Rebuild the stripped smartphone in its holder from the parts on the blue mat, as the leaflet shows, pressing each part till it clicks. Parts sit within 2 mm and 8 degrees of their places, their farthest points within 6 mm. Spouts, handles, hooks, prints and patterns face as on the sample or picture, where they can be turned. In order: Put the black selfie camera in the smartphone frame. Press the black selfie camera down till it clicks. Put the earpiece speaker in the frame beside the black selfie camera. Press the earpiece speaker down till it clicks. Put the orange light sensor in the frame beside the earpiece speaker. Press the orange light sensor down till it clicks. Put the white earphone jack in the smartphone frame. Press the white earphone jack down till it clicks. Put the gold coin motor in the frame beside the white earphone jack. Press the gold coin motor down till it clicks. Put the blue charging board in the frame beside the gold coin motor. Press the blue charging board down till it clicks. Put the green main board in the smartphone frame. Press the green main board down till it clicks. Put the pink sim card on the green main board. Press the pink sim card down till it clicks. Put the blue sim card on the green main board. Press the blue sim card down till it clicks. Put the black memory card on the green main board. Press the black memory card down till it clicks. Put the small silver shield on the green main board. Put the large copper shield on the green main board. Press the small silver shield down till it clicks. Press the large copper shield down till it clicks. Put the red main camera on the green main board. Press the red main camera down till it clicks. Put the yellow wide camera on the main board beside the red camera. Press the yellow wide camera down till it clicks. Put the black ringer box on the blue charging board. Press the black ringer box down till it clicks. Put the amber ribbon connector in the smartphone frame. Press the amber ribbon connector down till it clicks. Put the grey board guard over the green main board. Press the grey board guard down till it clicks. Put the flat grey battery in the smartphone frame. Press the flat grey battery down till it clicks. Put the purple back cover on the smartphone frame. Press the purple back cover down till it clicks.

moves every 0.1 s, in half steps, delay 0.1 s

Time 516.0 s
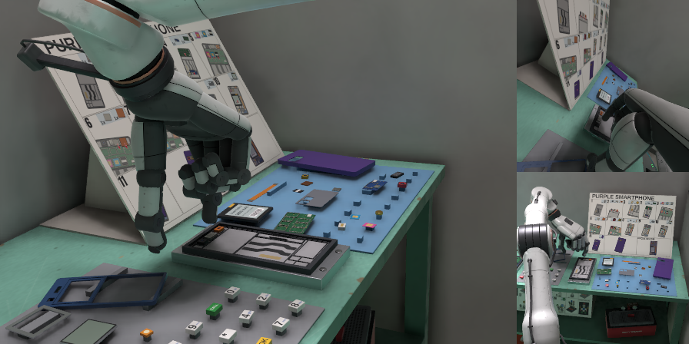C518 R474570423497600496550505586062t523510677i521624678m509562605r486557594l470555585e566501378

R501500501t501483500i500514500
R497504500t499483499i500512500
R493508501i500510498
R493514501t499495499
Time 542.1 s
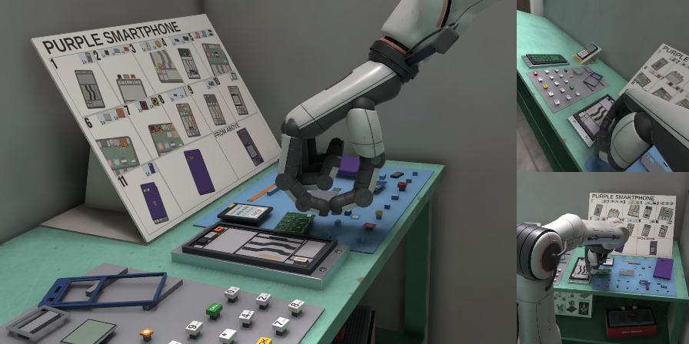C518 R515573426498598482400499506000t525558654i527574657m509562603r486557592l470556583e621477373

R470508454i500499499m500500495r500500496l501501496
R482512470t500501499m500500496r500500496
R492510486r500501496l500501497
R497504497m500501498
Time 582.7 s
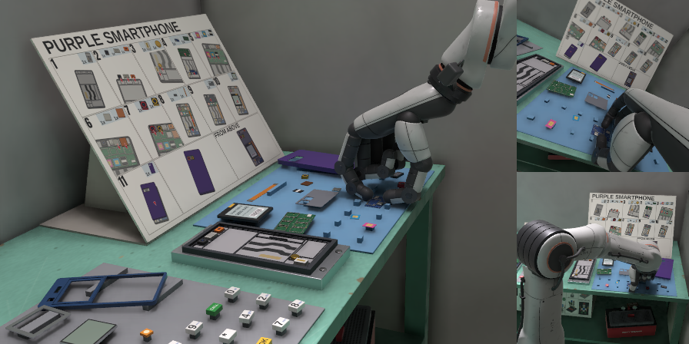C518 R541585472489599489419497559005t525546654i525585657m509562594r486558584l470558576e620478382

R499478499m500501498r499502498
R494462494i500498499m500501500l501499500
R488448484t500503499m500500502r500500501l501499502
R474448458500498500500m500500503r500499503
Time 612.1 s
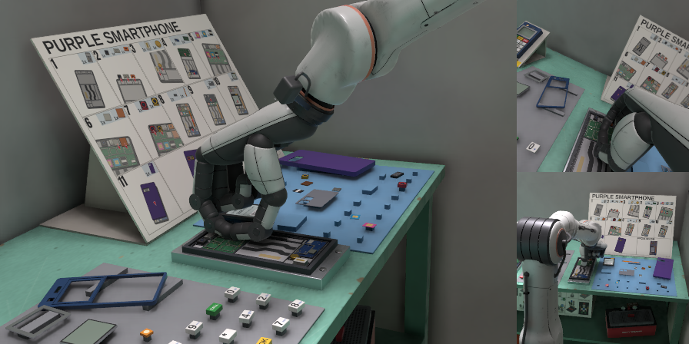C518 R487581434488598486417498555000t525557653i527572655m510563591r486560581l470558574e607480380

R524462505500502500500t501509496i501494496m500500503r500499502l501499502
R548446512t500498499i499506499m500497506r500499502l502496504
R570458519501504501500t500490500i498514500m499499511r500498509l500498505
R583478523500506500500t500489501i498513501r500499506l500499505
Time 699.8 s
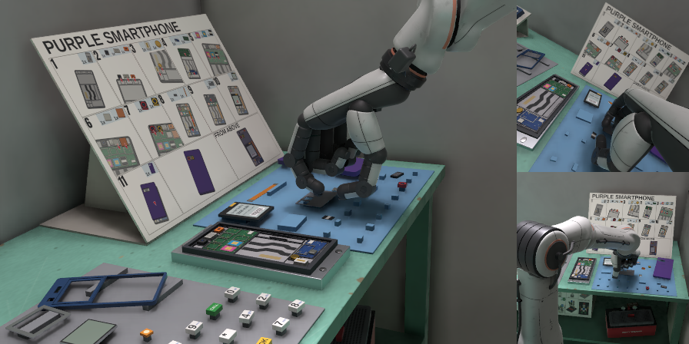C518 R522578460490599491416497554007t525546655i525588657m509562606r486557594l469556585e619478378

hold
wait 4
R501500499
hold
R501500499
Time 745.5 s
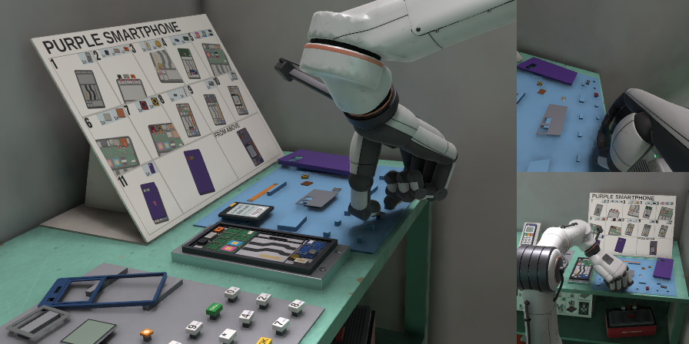C518 R539582455490598516580498561005t524548654i525586656m509562605r486557594l469555584e612494376

R504478496517500517500
R504482496522500523500
R503486494523500525500
R502490493525498526500
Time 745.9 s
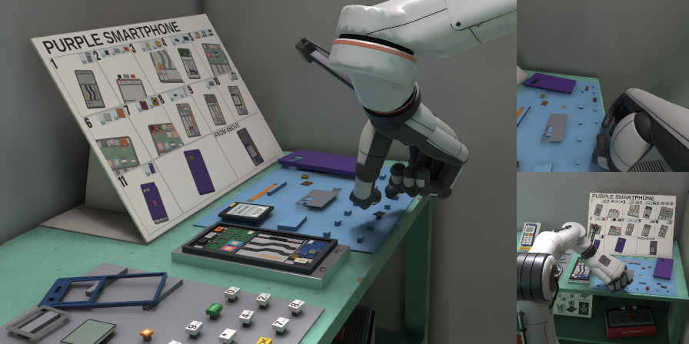C518 R539578454476593529580501561005t524547654i525586656m509562605r486557594l469555584e620493372

R500492492525500526500
R496494490525500526500
R493496490526500525500
R495500489525500523500
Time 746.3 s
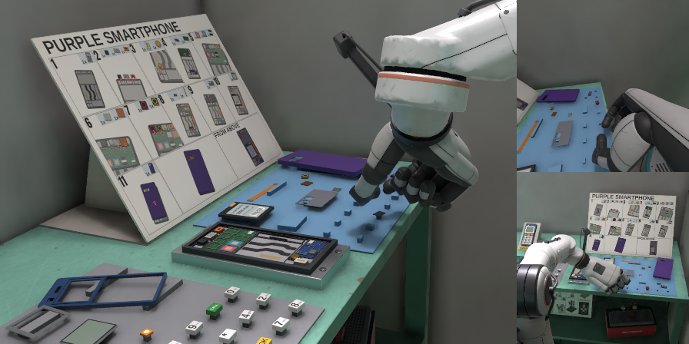C518 R537576453459579546579505562005t524547655i525586656m509562605r486557594l469555584e630493367

R495504489521500522500
R493506490515500516500
R493504493510500510500
R497502497
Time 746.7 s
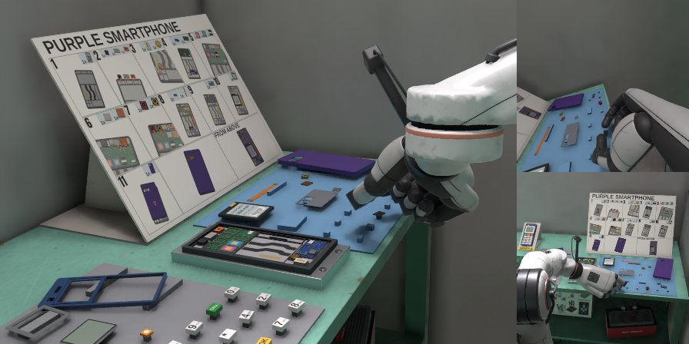C518 R535576452449565557578507562005t524547655i525586656m509562605r486557594l469555584e634493367

hold
hold
hold
hold
R507506507
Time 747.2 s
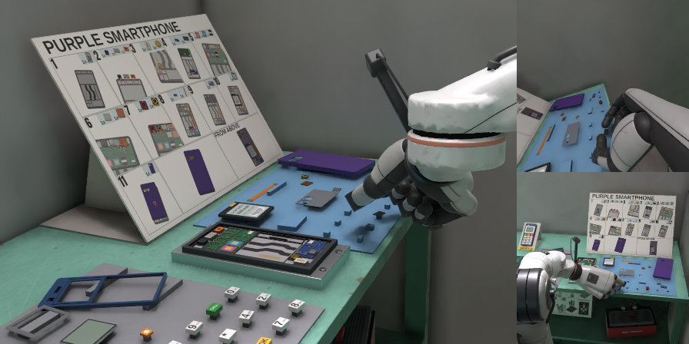C518 R535576451448564557578507563005t524547655i525586656m509562605r486557594l469555584e634493367

R514512514500498500500
R515518516
R514524514
R508522509
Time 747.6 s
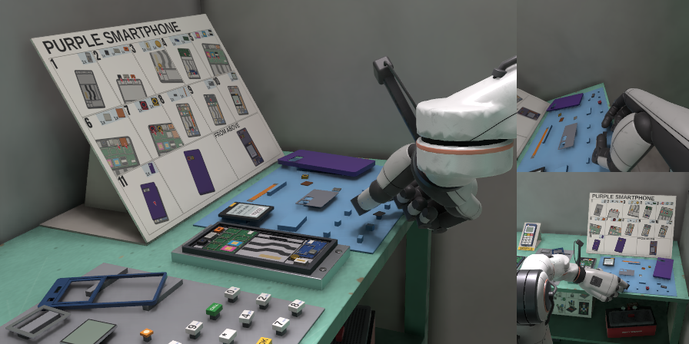C518 R537579454448564557577507563005t524547655i525586656m509562605r486557594l469555584e635493366

R504516502
R503514500
R500512500
hold
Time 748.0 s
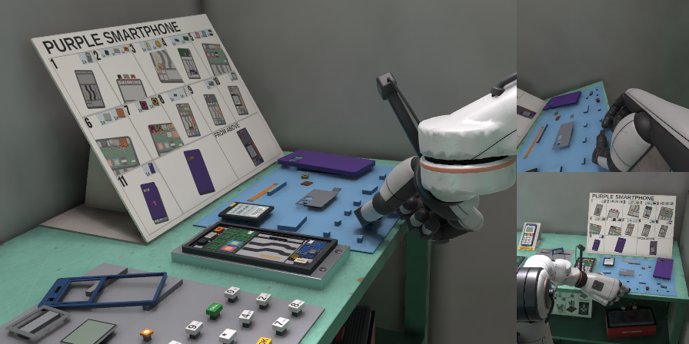C518 R538583455448564557577507563005t524547655i525586656m509562605r486557594l469555585e633493367

hold
Rt500503500i500497500
Rt500505500i501495500
hold
Rt500504500i501495500
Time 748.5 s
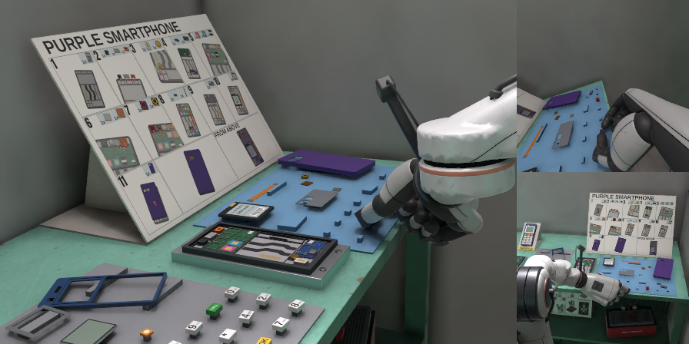C518 R538584455448564557577507563000t524551654i526582657m509562605r486557594l469555584e632493367

Ri500495500
Rt500500499i500498499m500500499r500500499l501500499
Rm500500496r499500497l501501497
Rr500500496
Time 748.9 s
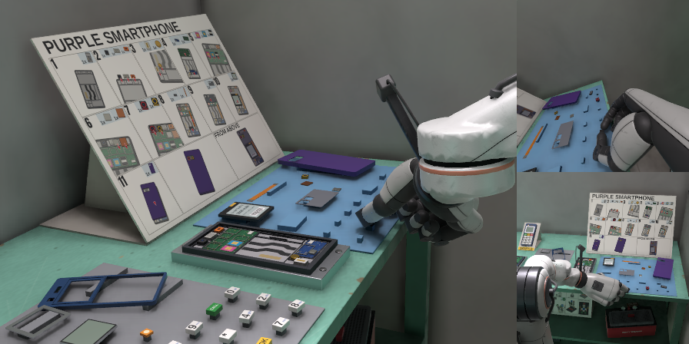C518 R538584455448564557577507563000t524551655i526581657m509562604r486557593l470556583e632493367

Rt500503499i500498499m500500496r500500496l500501497
hold
Rm500500497r500501498l500500498
hold
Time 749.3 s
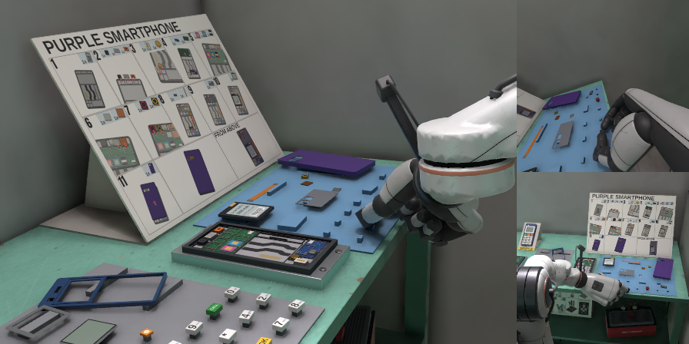C518 R538584455448564557577507563000t524551655i526581657m509562600r486557589l470557580e632493367

R500496500
R500492500
R500484500499500496500
R500478500496498490500
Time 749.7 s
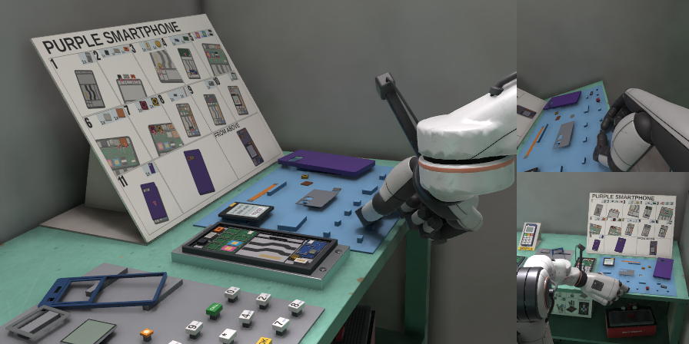C518 R538582455448564557577507563000t524551655i526581657m509562598r486558588l470556579e633493367

R500478500491494481500
R497482503486494474500
R496486504484494471500
R494488503482492470500
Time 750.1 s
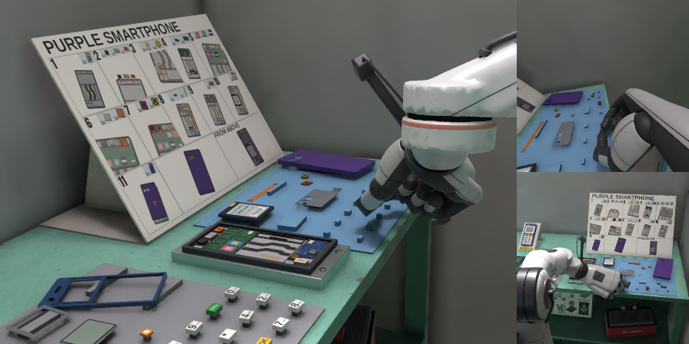C518 R538579455457576549575500566000t524551655i526581657m509562598r486558588l470556579e633493367

R493488501485492470500
R493490501485492470500
R491492503484492469500
R491492503484492469500
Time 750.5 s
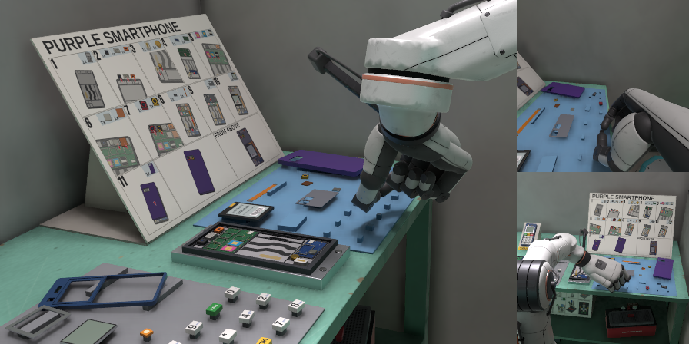C518 R537577454476591535569491571000t524551655i526581657m509562598r486558588l470556579e624493370

R490492501485492470500
R490494501485492470500
R489496503485492470500
R486498503484492471500
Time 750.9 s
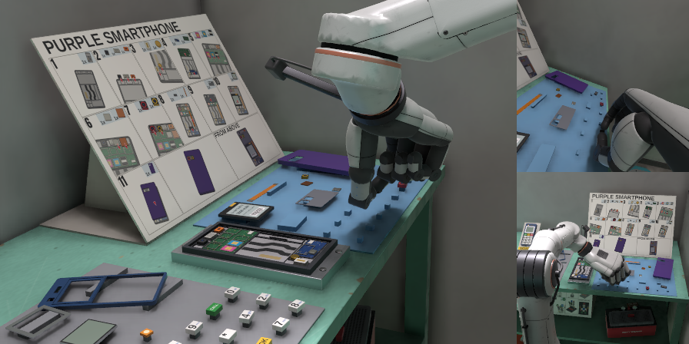C518 R536576454494597524563485576000t524551655i526581657m509562598r486558588l470556579e617493373

R487498501484492471500
R490498501485492470500
R489500503485492470500
R487502501484492469500
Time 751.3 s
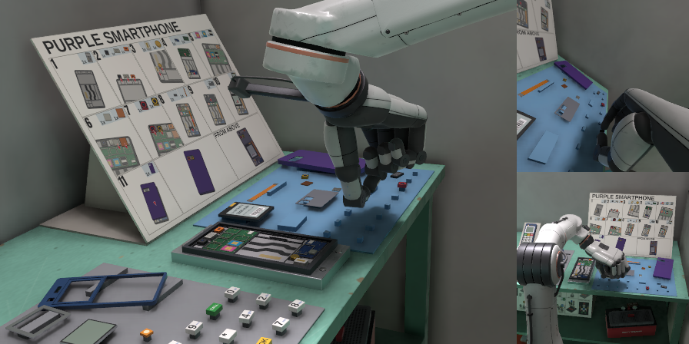C518 R534576453516598512554481582000t524551655i526581657m509562598r486558588l470556579e605496377

R487502501484492469500
R490502501485492470500
R490504501484492471500
R490504501484492471500
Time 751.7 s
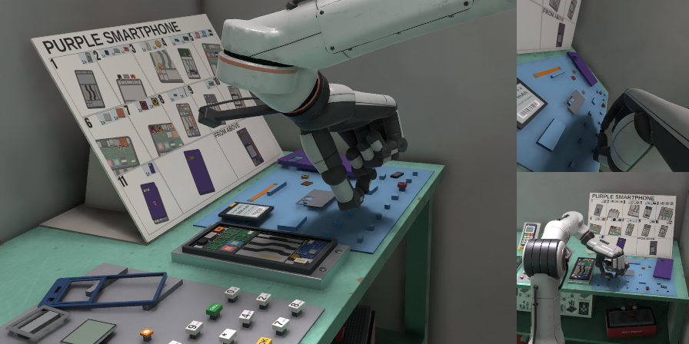C518 R532576453540591501543480588000t524551655i526581657m509562598r486558588l470556579e590502383

R490506501485492470500
R493508501484492469500
R493510501484492469500
R493510501485492470500
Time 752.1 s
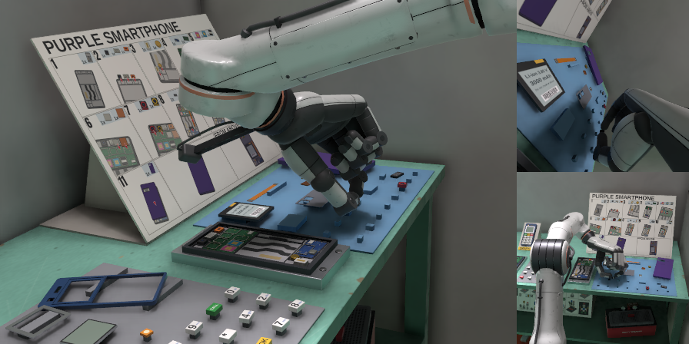C518 R531577453559581494535482592000t524551655i526581657m509562598r486558588l470556579e582507387

R496510501485492470500
R497512500484492471500
R499516501486494477500
R500518500492496486500
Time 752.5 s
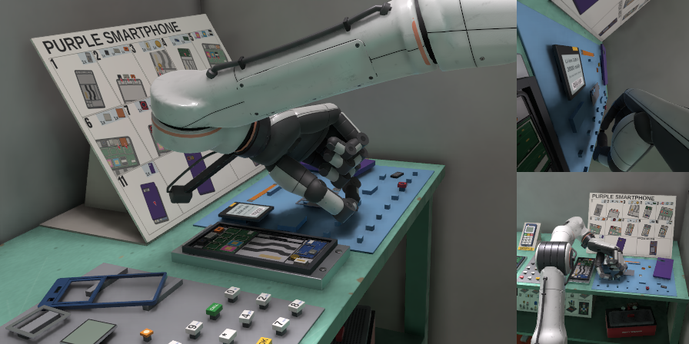C518 R531580453576564489525487596000t524551655i526581657m509562598r486558588l470556579e570516390

R501516499496498493500
R503510500
hold
R501500501
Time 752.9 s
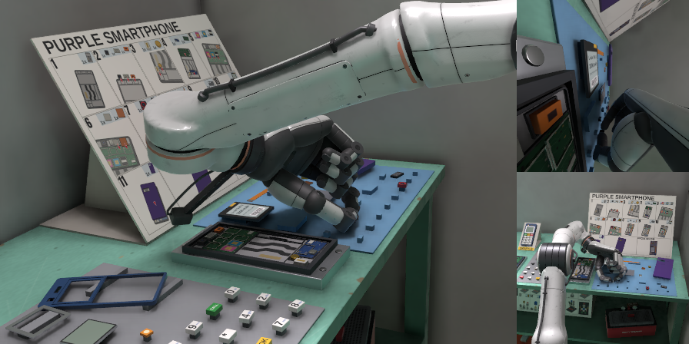C518 R531582453579561488524488596000t524551655i526581657m509562598r486558588l470556579e569517391

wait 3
Rt500501500i500499500
Rt501500500i500499500
Rt500499500i500501500
Rt500498500i500502500
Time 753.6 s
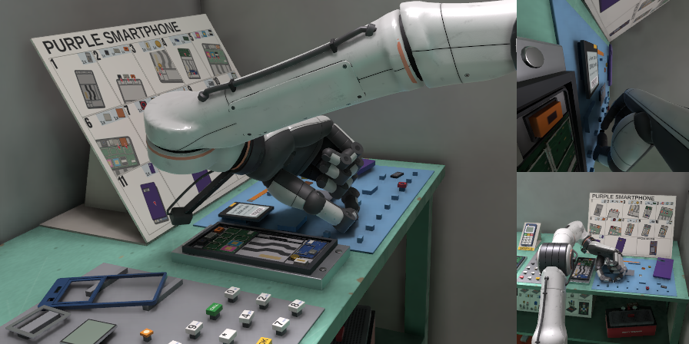C518 R531582453578561488524488596000t524551655i526581657m509562598r486558588l470556579e569517391

Rt500497500i500503500
Ri499504500m500500503r500499503l500500502
Rr500500503
Rm500500503l501499503
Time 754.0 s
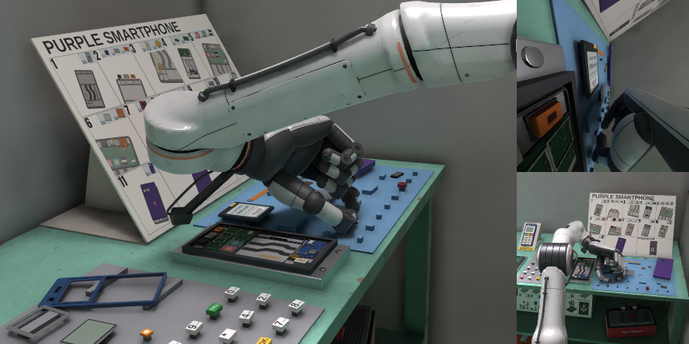C518 R531582453578561488524488596003t524548655i526584657m509562599r486558589l469556580e569517391

Rm500500503r500500503l500500502
Rm500500503l500500502
Rm500500503l500500502
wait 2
R501492499t500498500i500502500
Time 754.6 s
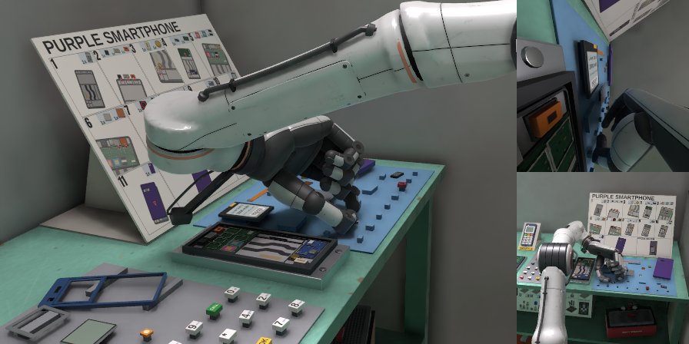C518 R531582453578561488524488596005t524547655i525586657m509561604r486557593l469556584e569517391

R501486499
R503484500503500506500m499500501
R504486499505502514500
R504488499507502521500
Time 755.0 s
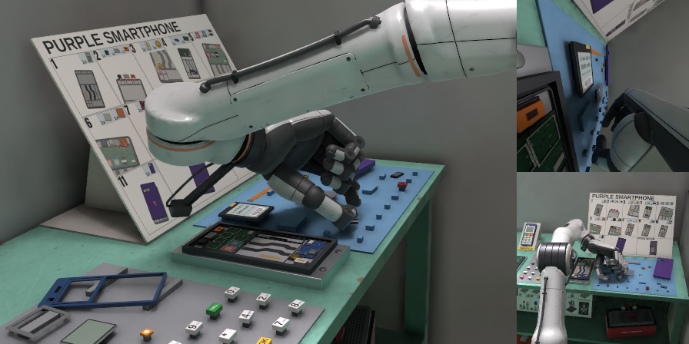C518 R531580453575565489525487596008t524546655i525588657m509561605r486557593l469556584e571515390

R506492500509502527500
R507494499509504530500
R506492497508504528500
R506492497508502528500
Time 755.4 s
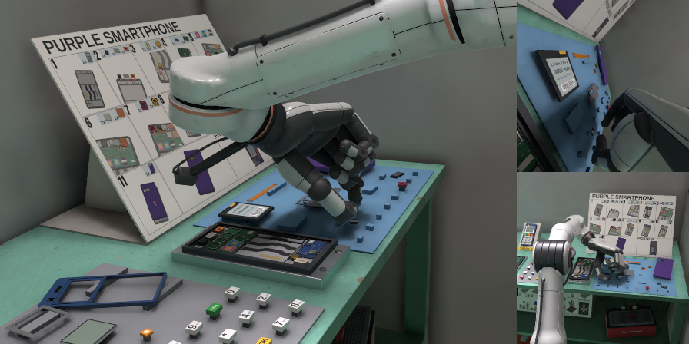C518 R531579453562578492529487595008t524546655i525588657m508561605r486557593l469556584e578510388

R506494497508502528500
R507494499508502528500
R507494499508502528500
R507492499508502528500
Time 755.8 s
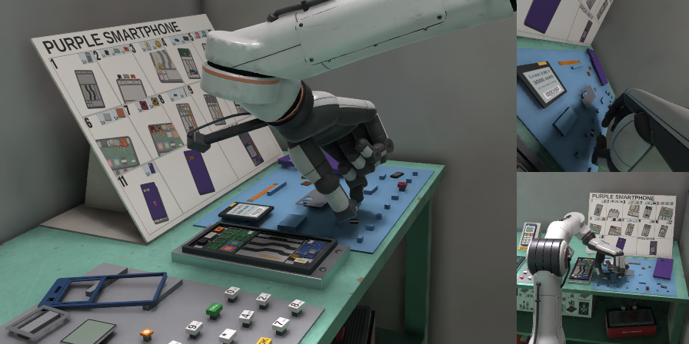C518 R531579453542591496534488593008t524546655i525588657m508561605r486557593l469556584e591501384

R507494499508502528500
R507494499506502530500
R507494499506502530500
R509494497508502528500
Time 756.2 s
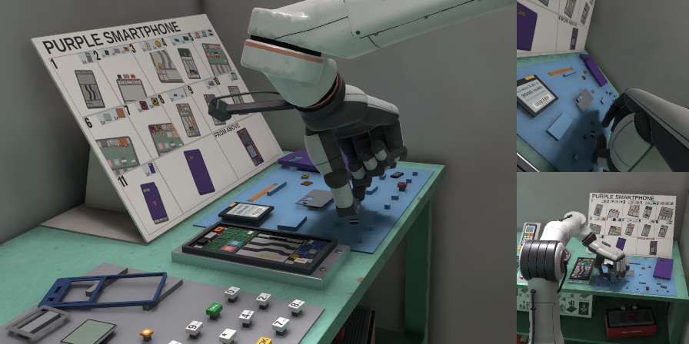C518 R531579453521598501538491592008t524546655i525588657m508561605r486557593l469556584e602497379

R509496497506502527500
R509496497505502528500
R509496497505502528500
R509496497505500526500
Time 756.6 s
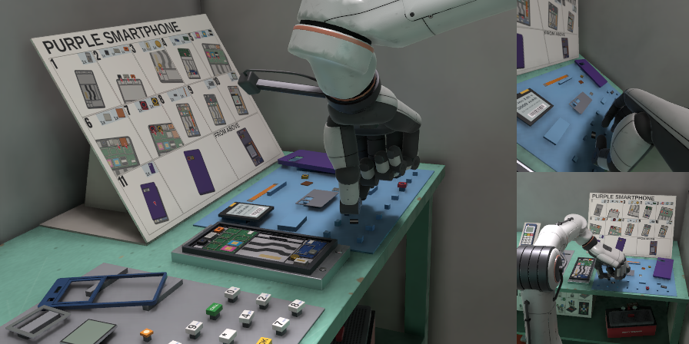C518 R531578452500600505541495591008t524546655i525588657m508561605r486557593l469556584e614494375

R507496499505500523500
R504496499503500514500
R503498500
hold
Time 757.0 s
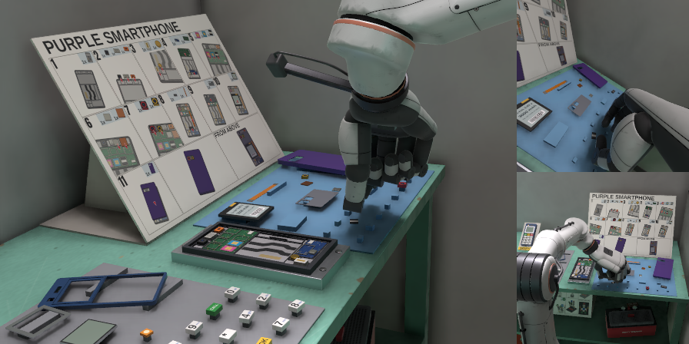C518 R531578452489599507541498591008t524546655i525588657m508561605r486557593l469556584e620493372

hold
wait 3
R501500499
Re499488501
Re494474503
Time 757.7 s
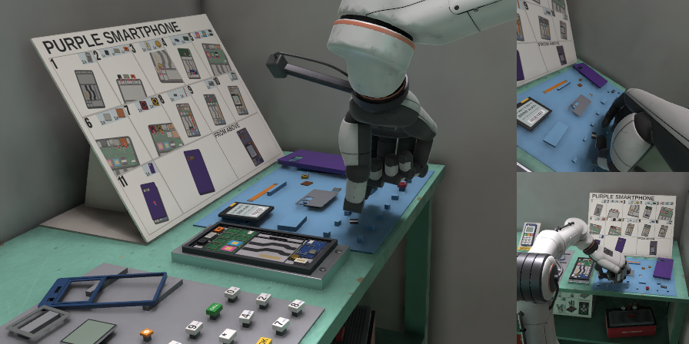C518 R531578452489599507541498591008t524546655i525588657m508561605r486557593l469556584e620493372

R501500501e493468504
Re493468504
Re493468504
R501498499e493468504
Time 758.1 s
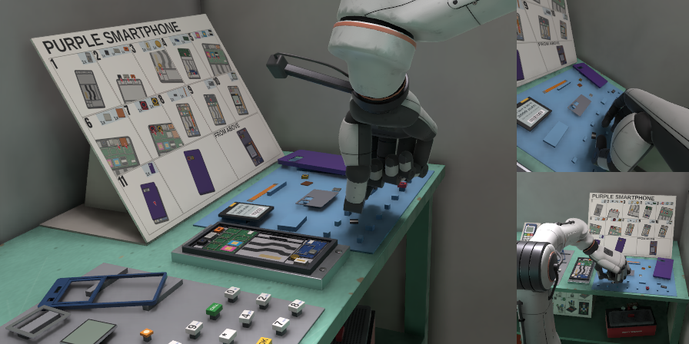C518 R531578452489599507541498591008t524546655i525588657m508561605r486557593l469556584e618485373

R501498499e494474503
Re496484501
hold
hold
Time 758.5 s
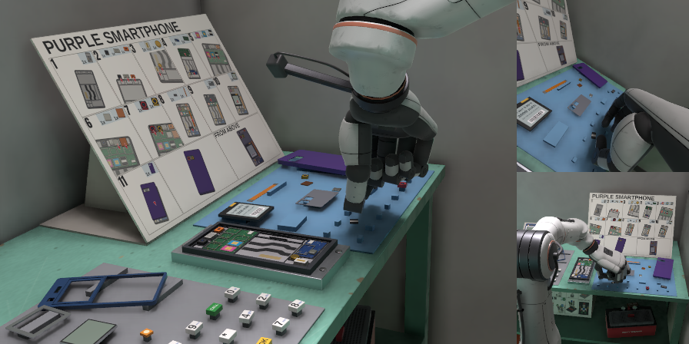C518 R531578452489599507541498591008t524546655i525588657m508561605r486557593l469556584e617481373

hold
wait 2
R497506503501498501500
R491516503501492501500
R491524503500490500500
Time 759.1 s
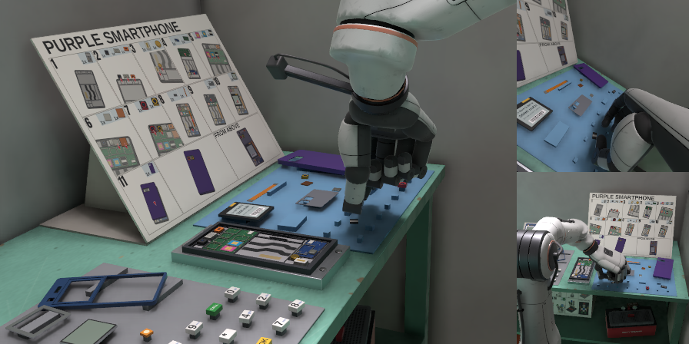C518 R530580453489599508538497592008t524546655i525588657m508561605r486557593l469556584e617481373

R494526503500490500500
R499524501501492501500
R501520501
R503510500
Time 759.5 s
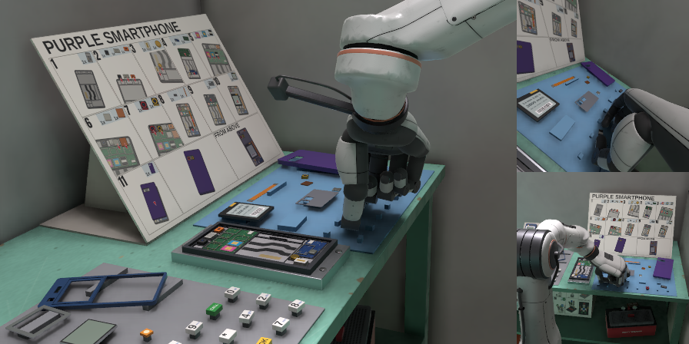C518 R529585453488599507533497594008t524546655i525588657m508561605r486557593l469556584e616482374

R501502499
hold
Ri500500499
Rt500502501i500497500
Rt500505501i500495500
Rt500504500
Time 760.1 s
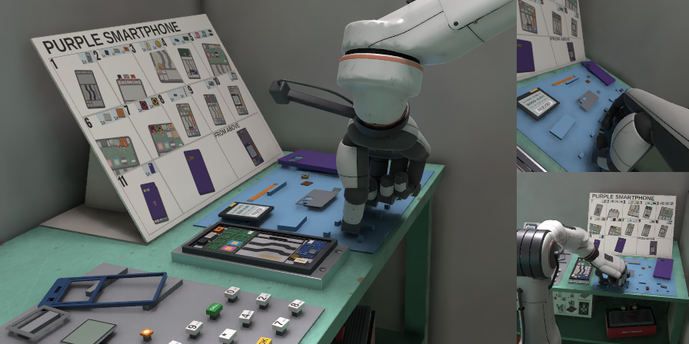C518 R529585453488599507533497594006t524547654i525587657m508561605r486557593l469556584e616482374

Rt500503500i501494499
Rt500502500i501494500
hold
Rt500498500i500499499
